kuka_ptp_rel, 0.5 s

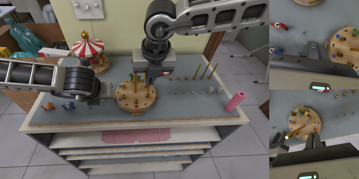R joints 108 25 -108 107 -87 74 79, 432 -60 123, 18 0 -98, 2 -100 0, 4. L joints 87 38 -106 121 -133 76 94, 442 118 38, 50 0 -87, 2 -100 0, 26. Torso joints 440. Base. Head -2 48. Camera 119 -2 431, 67 -2 -74, -3 -100 0

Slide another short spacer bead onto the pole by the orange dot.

R: PTP_REL {A1 0.49, A2 0.08, A3 0.43, A4 0.06, A5 0.48, A6 0.50, A7 -0.06}
R: GRIP(15.4)
L: PTP_REL {A1 -1.15, A2 -0.47, A3 -0.73, A4 -0.76, A5 -1.52, A6 -0.60, A7 0.64}
L: GRIP(0.3)
